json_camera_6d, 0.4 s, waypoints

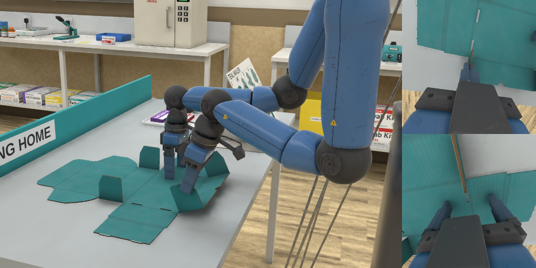R -77 107 1379, -3 95 31, 31 -29 91, 90. L -33 129 1112, -31 87 38, 31 -28 91, 3. Base. Camera 546, 2 -95 -31
{"right": {"position": [-0.077, 0.107, 1.379], "rotation": [-0.949, -0.125, 0.288, 0.313, -0.287, 0.905], "gripper": 0.090}, "left": {"position": [-0.033, 0.129, 1.112], "rotation": [-0.898, -0.400, 0.182, 0.309, -0.281, 0.909], "gripper": 0.003}, "base": [0.000, 0.000, 0.000]}

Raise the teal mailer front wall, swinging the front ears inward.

{"right": {"position": [-0.076, 0.121, 1.383], "rotation": [-0.953, -0.114, 0.282, 0.303, -0.286, 0.909], "gripper": 0.090}, "left": {"position": [-0.060, 0.128, 1.122], "rotation": [-0.953, -0.118, 0.278, 0.301, -0.287, 0.910], "gripper": 0.004}, "base": [0.000, 0.000, 0.000]}
